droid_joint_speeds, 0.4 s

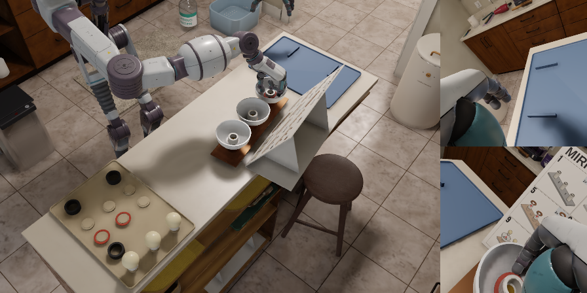R joints 101 -2 -90 82 49 -67 57, 688 357 92, -1 1 -100, 83 55 0, 28, tips 22 23 153, 22 89 155, 9 55 91. L joints 119 119 -94 137 56 -77 66, 382 613 195, 0 0 -100, -71 -71 0, 119, tips 22 22 148, 30 -138 149, 6 -138 150. Torso joints 490. Camera 1557 -551 1267, -50 38 -78, 60 80 0

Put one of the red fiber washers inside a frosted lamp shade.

[0.00, 0.00, 0.00, 0.00, 0.00, 0.00, 0.00, 0.74, -0.002, -0.009, 0.000, -0.002, 0.023, -0.002, 0.000, 0.000, 0.003, 0.00, 0.00, 0.00, 0.00, 0.00, 0.00, 0.00, 0.00, 0.000, 0.000, 0.000, 0.000, 0.000, 0.000, 0.000, 0.000, 0.000, 0.000]
